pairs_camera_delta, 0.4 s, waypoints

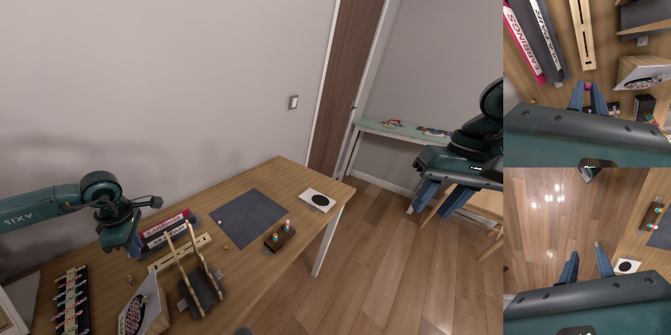R 360 81 335, 0 85 52, -92 -20 33, 31. L -313 222 457, -1 85 52, 29 50 -82, 14. Base. Camera 542, 0 -86 -52

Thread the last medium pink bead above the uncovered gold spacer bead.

R: position x=+0 y=+0 z=+0 grip=+1 | L: position x=+19 y=-36 z=+0 grip=-3 | base forward=+0 left=+0 turn_left=+0.0
